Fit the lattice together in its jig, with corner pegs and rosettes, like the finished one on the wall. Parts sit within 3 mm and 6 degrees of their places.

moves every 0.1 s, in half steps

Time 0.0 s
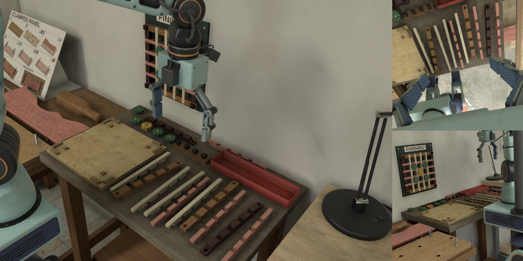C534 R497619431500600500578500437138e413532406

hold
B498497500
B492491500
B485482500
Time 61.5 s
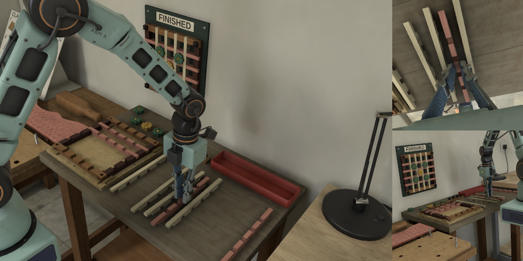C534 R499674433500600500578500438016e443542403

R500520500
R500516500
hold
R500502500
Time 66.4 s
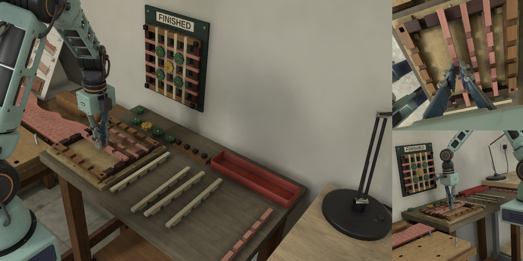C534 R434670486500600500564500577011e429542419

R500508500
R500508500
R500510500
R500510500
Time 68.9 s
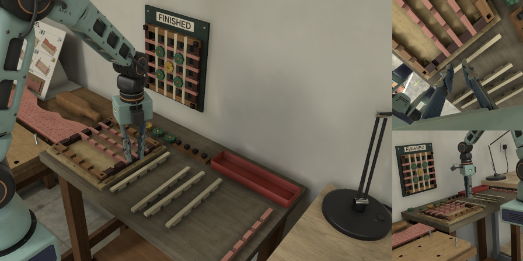C534 R466663461500600500592500540023e429537404

R585502434498536498500
R587500434500536498500
R587500434500536498500
R586500432498536500500
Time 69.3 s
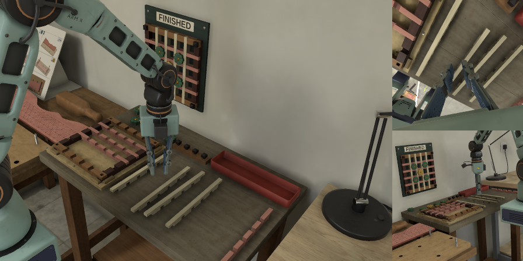C534 R485664447500600500599500513023e434538400

R585500434498536500500
R585500434500536498500
R585500434500536498500
R585500434500536498500
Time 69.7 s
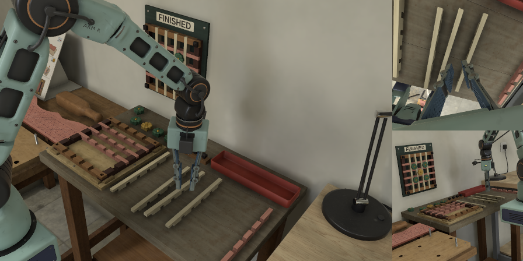C534 R501664434500600500599500489023e441540398

R587500434500536498500
R586500432500536498500
R585500434500536498500
R585500434498536500500
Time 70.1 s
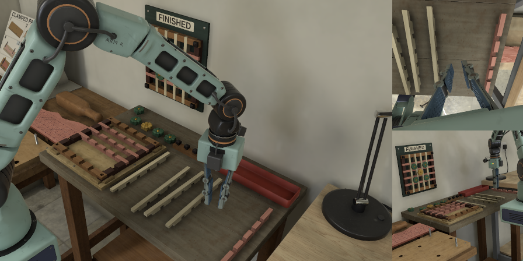C534 R522664417500600500591500459023e450545395

R585500436498536500500
R581506439500534498500
R571518444500530498500
R551528459500520498500
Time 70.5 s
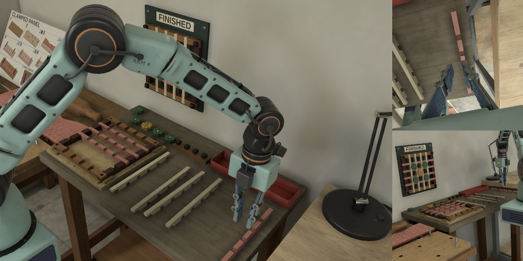C534 R539666405499600499579500439023e462553393

R527532482500510498500
R506524497
hold
R500502500
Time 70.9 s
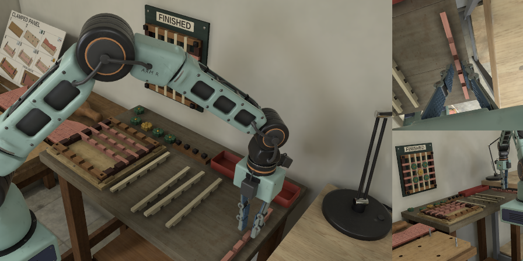C534 R541671403500600499577500437023e465556393

hold
hold
R498508500
R498518500
R500522502
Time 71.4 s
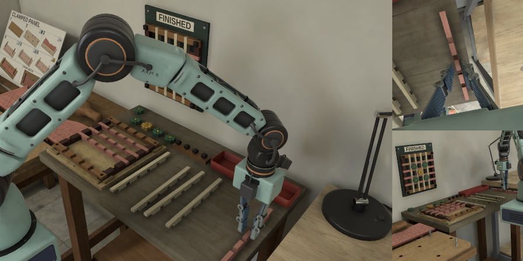C534 R541672403500600499577499437023e466557393

R500520502
R500518500
R500518500
hold
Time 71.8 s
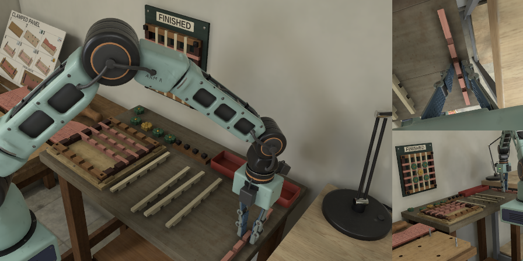C534 R541677403500600499577499437023e467559393

hold
R500500500500502500483
hold
R500500500500500500500
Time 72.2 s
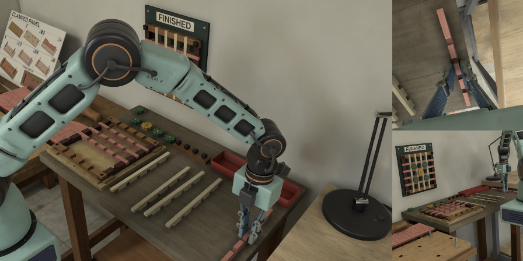C534 R541677403500600499577499436012e467559393

hold
hold
hold
R500496500
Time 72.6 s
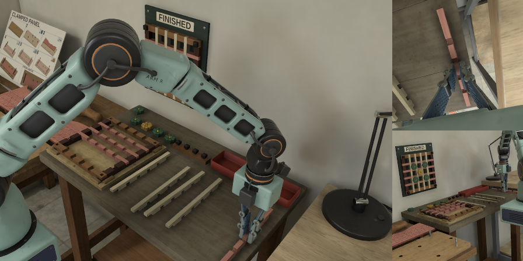C534 R541677403500600499577499436011e467559393

R500482500
R498466500
R485446509500494500500
R468436521500486500500
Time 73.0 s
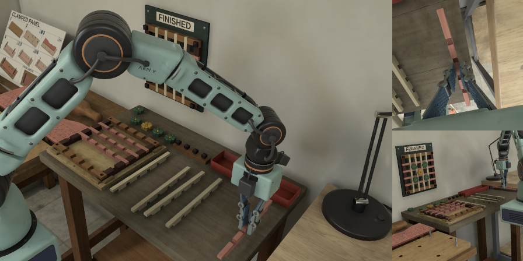C534 R539668405500600500579499439011e464555393

R441454539500476500500
R420486553500470502500
R411498560498464502500
R409500558498464500500
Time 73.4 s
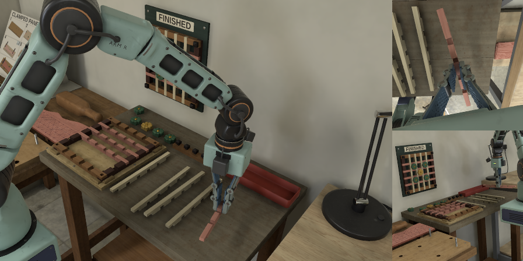C534 R521664416501600499591499460011e452546395

R407500560500464502500
R411500558500464502500
R411500560500464502500
R407500560500464502500
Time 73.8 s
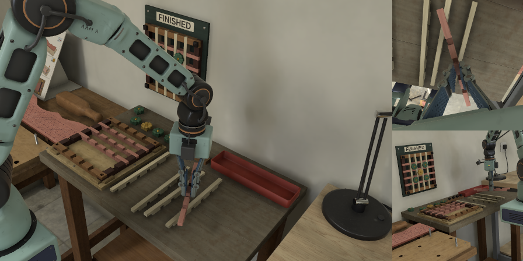C534 R503664428501600499599499483011e440540396

R411500558500464502500
R409500560500464502500
R409500560500464502500
R409500560500464502500
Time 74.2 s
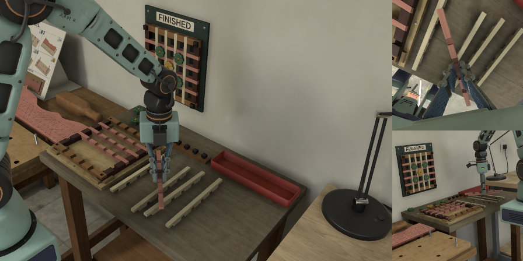C534 R481664442501600499599499514011e431536398

R411500560502464502500
R411500558502464502500
R411500558500464502500
R409500560500464502500
